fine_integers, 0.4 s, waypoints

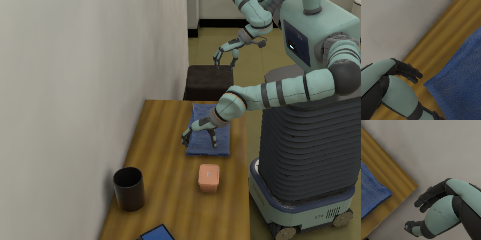R 439 28 133, 21 6 -98, 96 -22 19, 27, tips 13 19 104, 18 59 106, 3 59 105. L 626 322 50, 3 -1 -100, -91 40 -3, 74, tips 13 4 105, 18 -82 105, 4 -82 105. Camera 893 1205 838, -18 -78 -60, -96 26 -4
43949,2797,13320,23665,19039,3092,2746,1302,1918,10445,1751,5907,10563,338,5940,10530,62631,32204,4996,-17056,26199,-371,7397,1309,447,10457,1787,-8216,10544,352,-8204,10513

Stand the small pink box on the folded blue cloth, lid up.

43941,2799,13319,23668,19040,3088,2760,1289,1909,10446,1749,5919,10563,337,5947,10527,62705,37756,7844,-17361,26065,-182,7356,1299,378,10455,1781,-8242,10545,357,-8206,10511
